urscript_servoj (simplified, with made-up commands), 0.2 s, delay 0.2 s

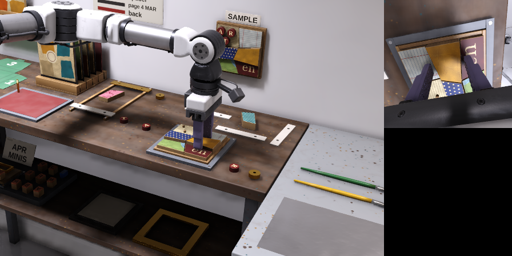R joints -9 84 91 90 96 88 -3, 685 -337 35, 0 -2 -100, -98 -19 1, 51. Torso joints 624. Camera -239 -882 592, 76 48 -44, 55 -83 5
servoj([-0.1511, 1.4667, 1.5842, 1.5782, 1.6703, 1.5391, -0.0446])
rq_move(136)
set_torso([0.624])

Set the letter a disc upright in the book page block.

servoj([-0.1528, 1.4726, 1.5788, 1.5817, 1.6643, 1.5448, -0.0458])
rq_move(145)
